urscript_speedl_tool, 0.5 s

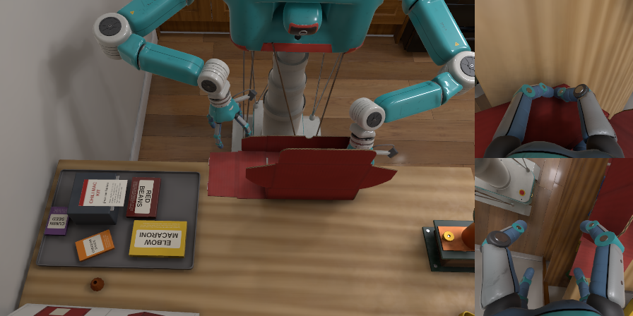R -22 1044 724, 19 98 -10, -47 0 -88, 105, tips 0 -59 123, 58 0 123, 0 59 123, -59 0 123. L 319 1057 546, -3 87 -50, 68 -35 -65, 12, tips 0 8 119, 9 0 119, 0 -17 118, -16 0 121. Base. Camera 1899, 0 86 51, 100 0 0

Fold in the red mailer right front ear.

speedl(in_tool([0.109, 0.086, 0.025, 0.00, 0.00, 0.00]), a=5) # right
rq_move(41) # right
set_thumb([0.000, 0.000, 0.000]) # right
set_index([0.002, 0.000, 0.000]) # right
set_middle([0.000, 0.000, 0.000]) # right
set_ring([0.000, 0.000, 0.000]) # right
speedl(in_tool([-0.001, -0.001, 0.000, 0.00, 0.00, 0.00]), a=5) # left
rq_move(255) # left
set_thumb([0.000, 0.000, 0.000]) # left
set_index([0.000, 0.000, 0.000]) # left
set_middle([0.000, 0.000, 0.000]) # left
set_ring([0.000, 0.000, 0.000]) # left
set_base([0.000, 0.000, 0.000])
